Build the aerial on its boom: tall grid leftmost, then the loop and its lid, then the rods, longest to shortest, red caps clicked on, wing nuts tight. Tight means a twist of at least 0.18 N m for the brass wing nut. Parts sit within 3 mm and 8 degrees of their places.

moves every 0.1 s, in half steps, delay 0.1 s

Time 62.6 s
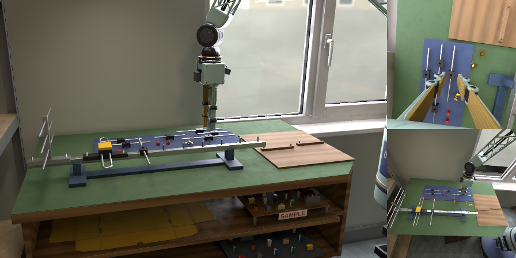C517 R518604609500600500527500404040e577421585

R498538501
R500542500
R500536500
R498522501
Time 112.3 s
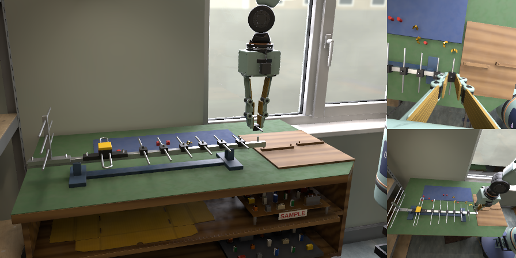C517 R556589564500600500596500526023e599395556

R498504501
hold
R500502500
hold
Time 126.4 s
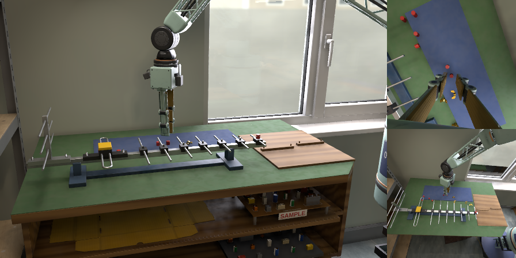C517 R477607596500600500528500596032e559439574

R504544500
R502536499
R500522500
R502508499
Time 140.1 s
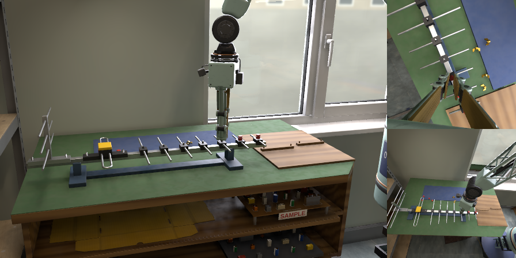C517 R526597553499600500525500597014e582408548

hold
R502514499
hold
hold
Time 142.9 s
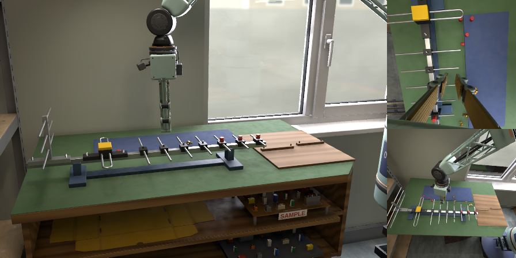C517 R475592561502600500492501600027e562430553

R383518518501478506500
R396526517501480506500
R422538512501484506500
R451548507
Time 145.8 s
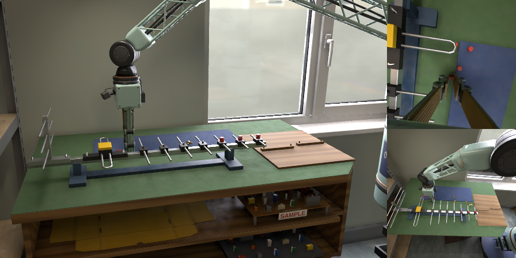C517 R445616567500600500473500596014e542465556

R500474500
R500448500
R500428500
R501422502
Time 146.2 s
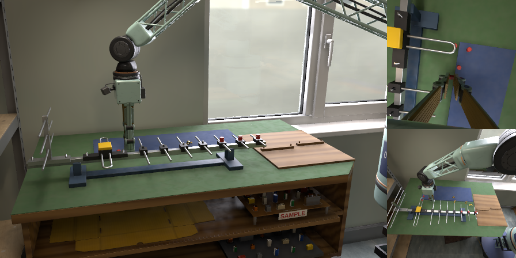C517 R445611567499600500473500596014e543461556

R502430504
R505452511
R507472519
R510502526
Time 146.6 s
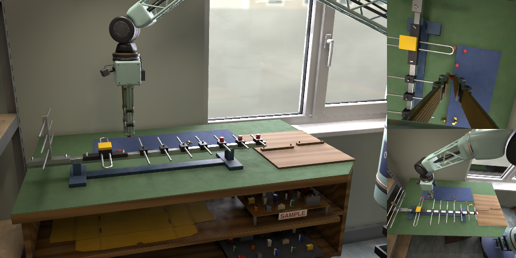C517 R445596568499600500472500596014e548453556

R513526529
R512552525
R507570521
R504572514
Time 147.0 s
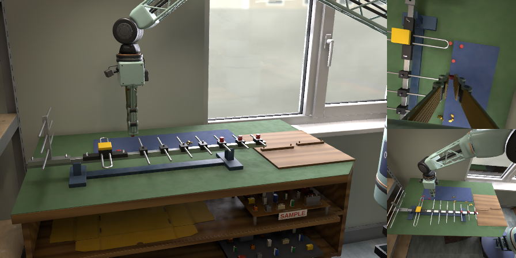C517 R448599573500600500473500596014e547454560

R503558507
R501538502
R500524500
hold
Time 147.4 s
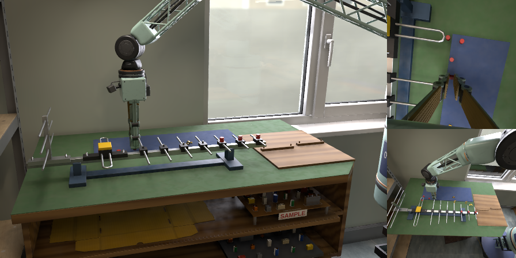C517 R448613575500600500473500596014e544461561

R500504500
R500500500
hold
R500500500500500500514
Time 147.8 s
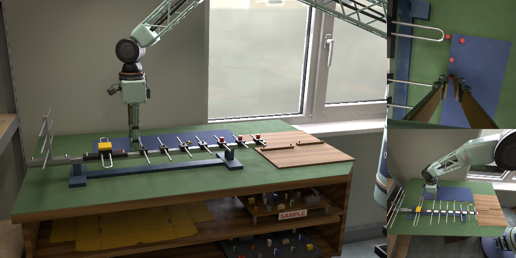C517 R448615575500600500472500596014e544462561

hold
hold
hold
R500498500
R500486500
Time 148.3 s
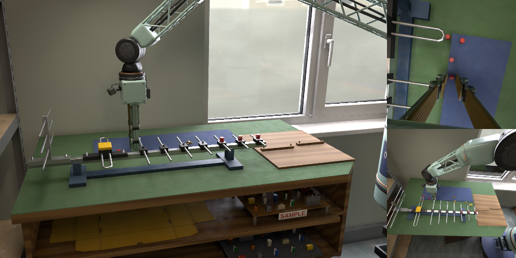C517 R448615575500600500472500596028e544462561

R500472500
R500452500
R500440500500502500500
R502438499500514500500
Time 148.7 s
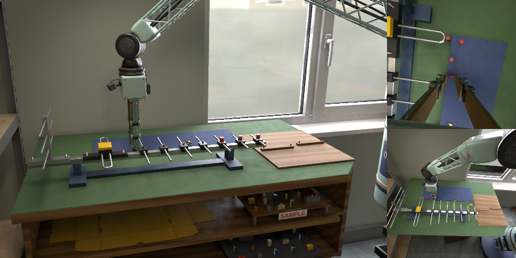C517 R448609575500600500472500596028e545458561

R501450497499528498500
R500470496499534498500
R500488496499538498500
R501500497500540500500
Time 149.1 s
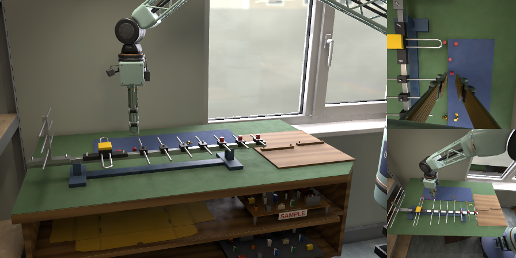C517 R448599575499600500486500599028e549452560

R499504498500542500500
R502506499500552500500
R499508498499562498500
R501510497499568498500
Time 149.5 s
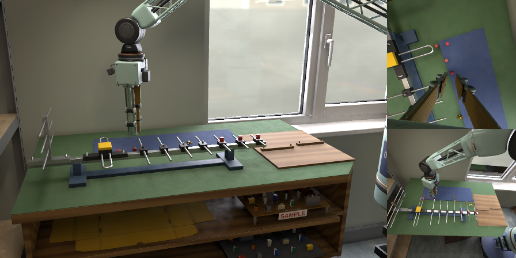C517 R449599574500600500522500598028e548452560

R499510498500570500500
R501512497500570500500
R501512497500568500500
R501514497500564500500
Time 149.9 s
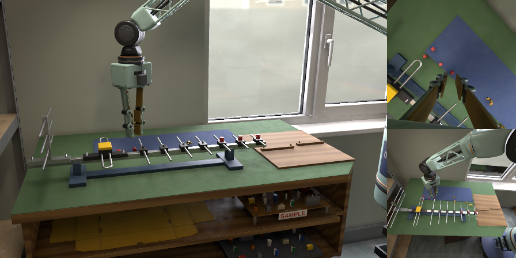C517 R449601574500600500567500574028e548454560

R501512497500558500500
R501510497500548500500
R501508497500536500500
R500506500500524500500
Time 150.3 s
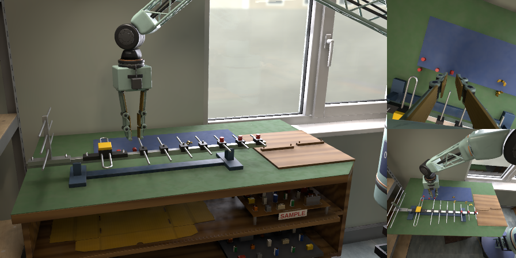C517 R449603573500600500590500543028e547455560

R500504500500514500500
R500504500500506500500
hold
R500502500
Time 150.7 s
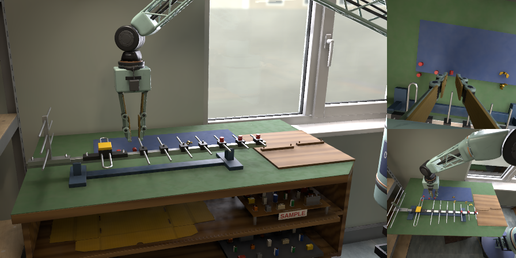C517 R449605573500600500596500528028e547456560

hold
hold
R499508498
R499516498
R499530498500502500500
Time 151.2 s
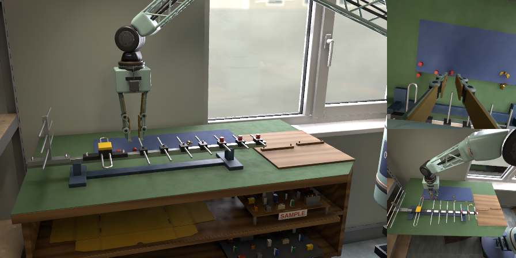C517 R449605573500600500596500528028e546456560

R499538498
R499540498
R499534498
R500522500501500502500
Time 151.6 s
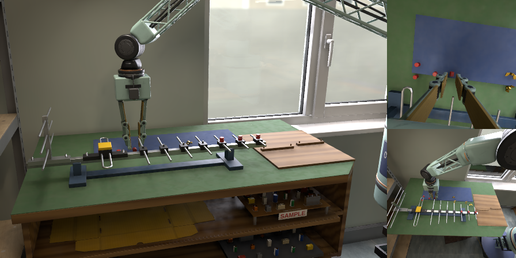C517 R449613573501600500596499527028e544461560

R500514500
hold
hold
R500500500
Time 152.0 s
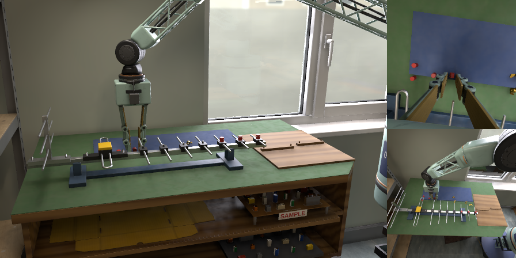C517 R449616573500600500596500527028e543462560

hold
R500500500500500500472
hold
R500500500
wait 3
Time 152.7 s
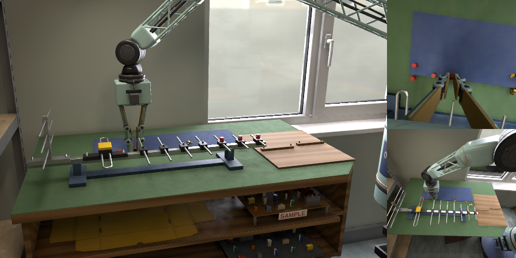C517 R449616573500600500596500527014e544462560

R500498500
R500488500
R503478501
R508470503496502502500
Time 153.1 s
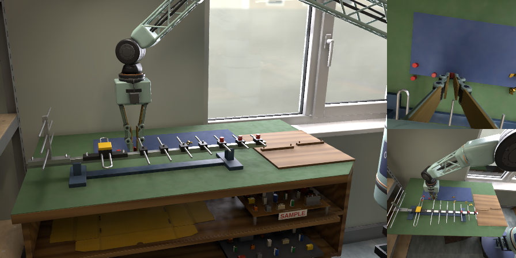C517 R449615573500600500596500527014e544462560

R511472506491508504500
R521480508477516508500
R530490513466524511500
R537496518458528515500
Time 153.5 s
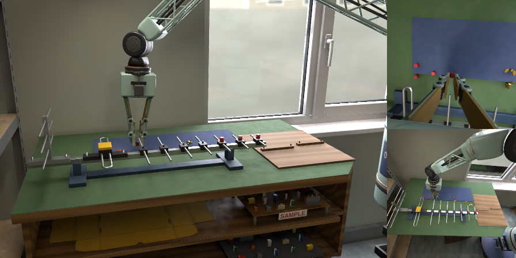C517 R452610574495600491598507519014e548455563

R540498519456530514500
R540502519455530512500
R540502519452528511500
R542502520449528508500
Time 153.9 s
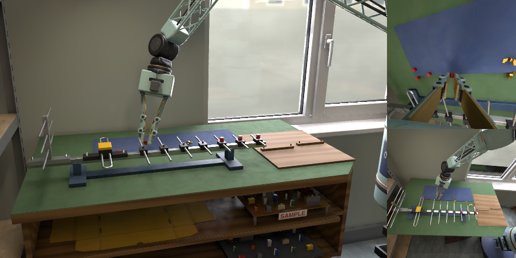C517 R459610577482593469598518497014e555448579

R548502522443530506500
R550502523439528506500
R548502522439526506500
R542500520442522503500
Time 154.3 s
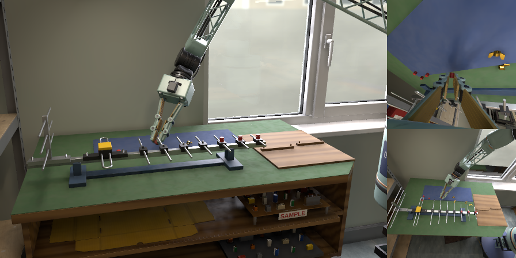C517 R470610581466573440593515466014e560451599

R533504515449516499500
R526508512458512499500
R518518510471508500500
R514526507483504501500
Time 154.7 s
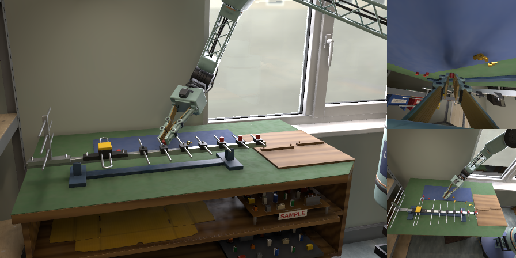C517 R477611584458551425588502452014e562463616

R508526503492502502500
R503522501
hold
R500506500
